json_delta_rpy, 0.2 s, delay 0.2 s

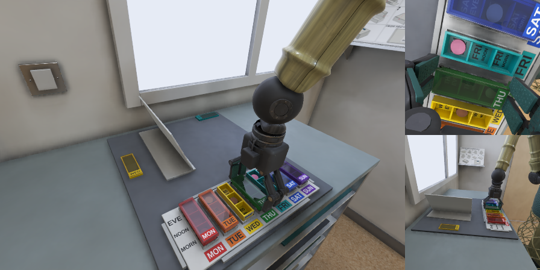R 552 -117 38, 1 0 -100, -95 31 -1, 101. Base. Camera 447 229 398, 52 -67 -53, -77 -64 4

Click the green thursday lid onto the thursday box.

{"arm": {"position": {"x": 0.1, "y": -0.1, "z": 0.6}, "grip": 1.00}}
